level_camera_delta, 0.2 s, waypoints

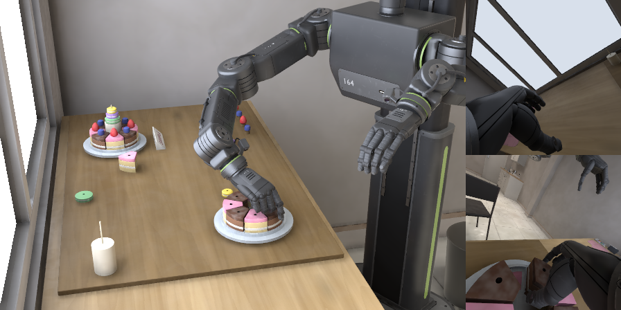R 71 744 1257, 26 96 2, 70 -18 -69, 36, tips 12 6 105, 13 73 105, 5 37 60, -8 34 52, -18 34 47. L 252 531 1059, -27 93 -26, 66 37 66, 60, tips 13 -3 105, 17 -76 105, 4 -75 105, -10 -76 102, -23 -77 91. Base. Camera 803, -1 43 90, 100 1 0

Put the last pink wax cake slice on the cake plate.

R495477504500502501501t500500500i500500500m500500503r500501503l500500500 L500500500500500500500
